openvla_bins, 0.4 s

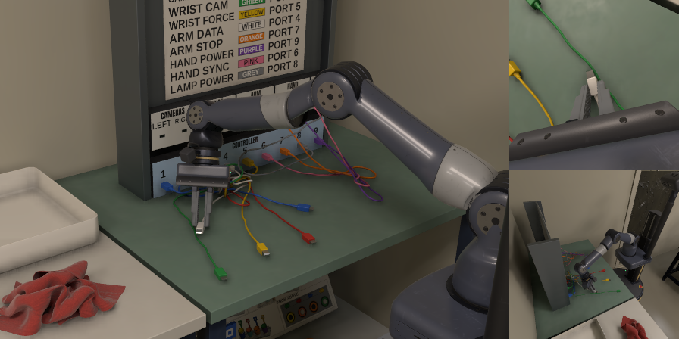R -114 110 1657, -5 100 -3, -100 -5 8, 14. Base. Camera 795, 2 -91 -40

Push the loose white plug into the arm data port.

129 107 122 128 128 128 0 128 128 128
